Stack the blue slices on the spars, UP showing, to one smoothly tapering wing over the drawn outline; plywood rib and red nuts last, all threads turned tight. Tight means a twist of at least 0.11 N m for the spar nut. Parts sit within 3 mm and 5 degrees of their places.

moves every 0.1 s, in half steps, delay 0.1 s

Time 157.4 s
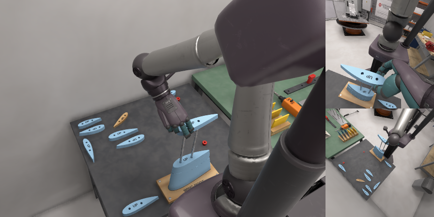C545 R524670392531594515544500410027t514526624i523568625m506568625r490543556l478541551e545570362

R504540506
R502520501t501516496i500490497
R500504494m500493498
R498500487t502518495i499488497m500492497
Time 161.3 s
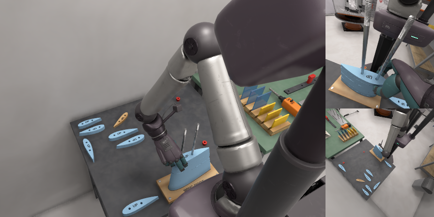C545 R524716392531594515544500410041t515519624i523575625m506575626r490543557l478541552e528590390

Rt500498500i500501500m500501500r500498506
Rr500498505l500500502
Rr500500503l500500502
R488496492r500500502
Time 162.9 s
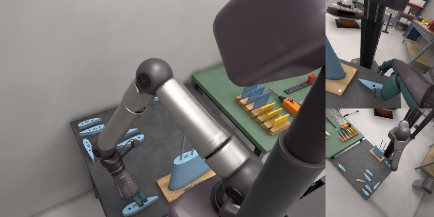C545 R485745370532594514542499409048t515515624i523578625m506578626r490540566l479539559e495623389

R456552473
R473534480
hold
hold
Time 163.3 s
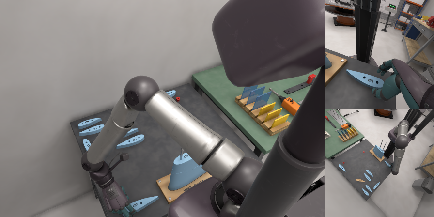C545 R477754365532594514541500409048t515515624i523578625m506578626r490540566l479539559e491631387

hold
hold
R499522496t500503500i500499500m500498500
R499540491t501511499i500495500m500495499r500500498l500500499
R499542489t500504500i500498500m500498500r500500499l499500500
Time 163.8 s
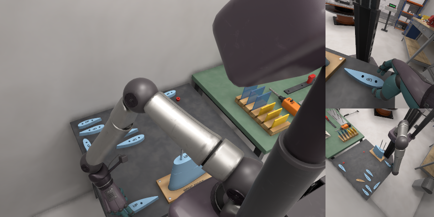C545 R477756365531594514541500409046t515517624i523578625m506577625r490540566l479539559e490634387

R500526494t501512498i500493499m500494498r500501498l500500498
Rt499496500i501500500m500501500r500500501l500500501
R503504499i500501500
hold
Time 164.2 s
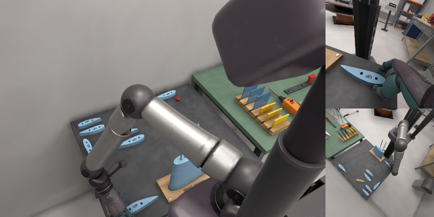C545 R477761364531594514541500409034t515524624i524573625m506573624r490540565l479539559e489637387

Rt500497501i500501500
Rm501503501
hold
R502490501
R503470499m500503502
R501458503
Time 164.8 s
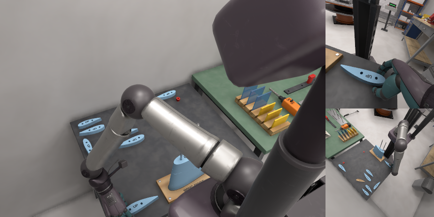C545 R477760364531594514542500409042t515518625i524575625m507575625r490540566l478539560e489636387

R500456506m499500500
R499468508m500499499
hold
Rm500499500
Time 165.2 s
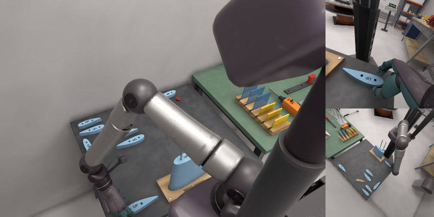C545 R476754365531594514542500409042t515518625i524575625m506576625r490540566l478539560e491631387

hold
hold
R509504497500496500500
R515512492500492500500
R515526492
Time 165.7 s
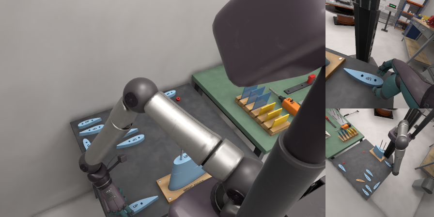C545 R477754365531594514543500410042t515518625i524575625m506575626r490540566l478539560e490631387

R510534495
R504530499502498501500
R503520499
hold
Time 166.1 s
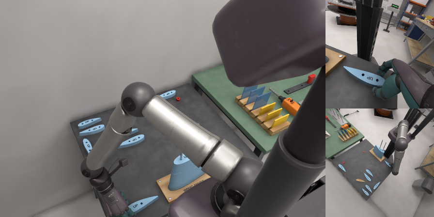C545 R478759364531594516545500411042t515518625i524575625m506575626r490540566l478539560e489635386

hold
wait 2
Rt500513500i500488500m500488500
hold
Rt500512500i500488500m500488500
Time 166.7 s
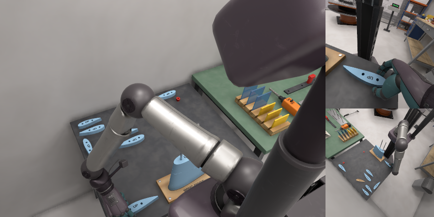C545 R478760364531594516545500411031t515524625i524570626m506569626r490540566l478539560e489635386

Rt501506498i499499499m500498498
Rt502516495i498496498m500495497r500500497l501500498
Rt502525492i498492497m499492495
R502488501i499490497m499490496r500500497l501500497
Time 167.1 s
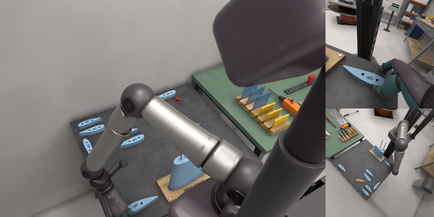C545 R478760364531594516545500411027t515526625i524569625m506568626r490540565l479539559e489635386

R503464499i499487496m499488495r500500497l501500497e504470495
R504438499t502522493r500500497e511446493
R508416501r500500497l500500498
R513396504i498488497r500500497l500500498
